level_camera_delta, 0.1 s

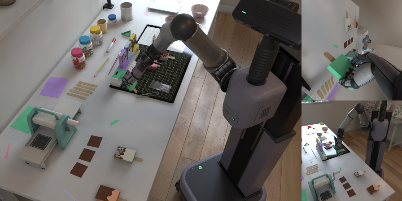R -106 958 974, -66 72 23, -31 2 -95, 51, tips 15 8 104, 18 71 105, 3 71 105, -11 71 102. Base. Camera 1122, 0 75 66, 100 1 0

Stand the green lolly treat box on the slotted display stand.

R487489554509500524485t500517498i500493499m500493499r500498500 B500500500
